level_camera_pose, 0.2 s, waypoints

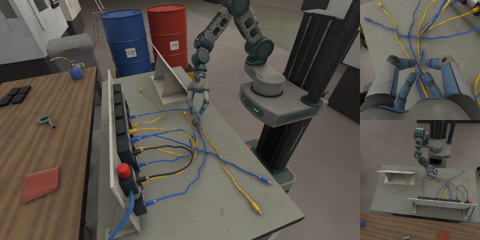R 53 532 688, -11 75 -65, -61 47 64, 33, tips 0 -26 158, 26 0 157, 0 26 157, -26 0 157. Base. Camera 632, -4 65 76, 100 6 0
R513633422489575435439547564033t500500500i500500500m500500500r500500500 B500500500

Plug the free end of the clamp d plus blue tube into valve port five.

R513635422486575435442547567033t500499500
